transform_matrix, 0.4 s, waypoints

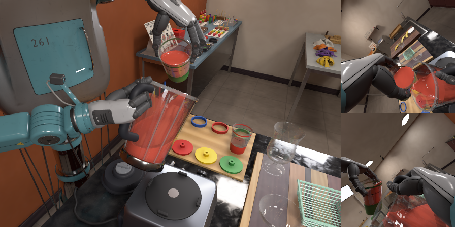R 465 24 393, 0 100 6, 98 -1 18, 0, tips 45 53 117, 21 40 66, 5 40 64. L 465 112 460, -5 10 -99, -88 -47 0, 66, tips 15 -6 124, 21 -88 125, 4 -87 125. Base. Camera 793 -310 651, -51 65 -56, 76 64 5
right matrix: -0.179 0.984 0.001 0.465 -0.059 -0.012 0.998 0.024 0.982 0.178 0.060 0.393; gripper: 0.000; thumb: 0.045 0.053 0.117; index: 0.021 0.040 0.066; middle: 0.005 0.040 0.064
left matrix: 0.469 -0.882 -0.054 0.465 -0.876 -0.472 0.098 0.112 -0.111 0.001 -0.994 0.460; gripper: 0.066; thumb: 0.015 -0.006 0.124; index: 0.021 -0.088 0.125; middle: 0.004 -0.087 0.125
base: 0.000 0.000 0.000

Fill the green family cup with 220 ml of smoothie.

right matrix: -0.182 0.983 0.001 0.464 -0.056 -0.011 0.998 0.024 0.982 0.182 0.057 0.395; thumb: 0.025 0.069 0.111; index: 0.021 0.043 0.064; middle: 0.006 0.043 0.062
left matrix: 0.467 -0.882 -0.071 0.463 -0.872 -0.472 0.132 0.113 -0.150 0.000 -0.989 0.461; gripper: 0.051; thumb: 0.015 -0.027 0.123; index: 0.021 -0.073 0.124; middle: 0.004 -0.080 0.125
